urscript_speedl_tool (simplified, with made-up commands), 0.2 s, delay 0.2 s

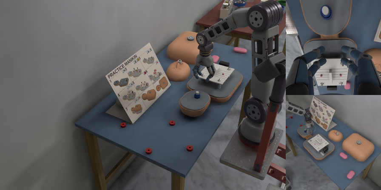R 297 961 1440, 3 100 6, -82 0 57, 41, tips 19 -29 146, 18 28 146, -18 29 146, -18 -28 146. Base. Camera 1108, -3 60 80, 100 5 0

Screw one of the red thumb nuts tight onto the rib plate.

speedl(in_tool([0.234, 0.027, -0.018, 0.01, -0.11, -0.01]), a=5)
rq_move(171)
set_thumb([0.000, 0.000, 0.000])
set_index([0.000, 0.000, 0.000])
set_middle([0.000, 0.000, 0.000])
set_ring([0.000, 0.000, 0.000])
set_base([0.000, 0.000, 0.00])
